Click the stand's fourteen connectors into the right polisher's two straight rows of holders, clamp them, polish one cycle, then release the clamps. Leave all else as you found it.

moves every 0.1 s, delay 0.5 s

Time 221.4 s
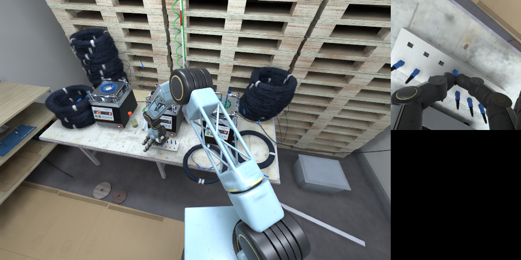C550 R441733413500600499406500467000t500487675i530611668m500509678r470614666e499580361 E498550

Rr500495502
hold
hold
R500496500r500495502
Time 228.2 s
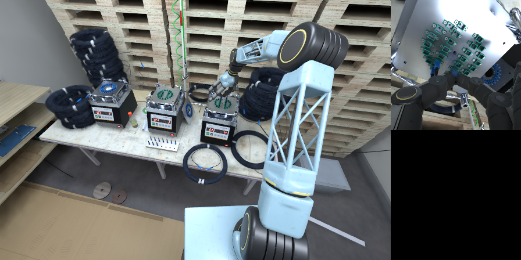C550 R550666465485598514405489472000t500487675i530602674m500509678r470596676e576549352 E498550

hold
hold
hold
R500504500
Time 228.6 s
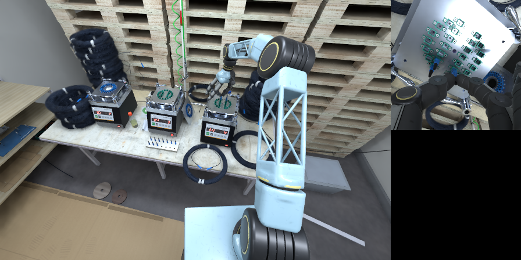C550 R549666468493600498404493473000t500487675i530602674m500509678r470596676e568560361 E498550

R500508500
R500511500
R501511500
R500513500
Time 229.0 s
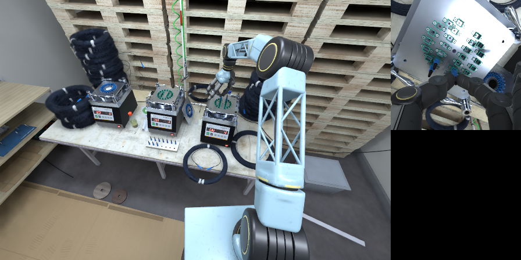C550 R549666468493600498404493473000t500487675i530602674m500509678r470596676e568560361 E498550

R500514500
hold
hold
R500505500
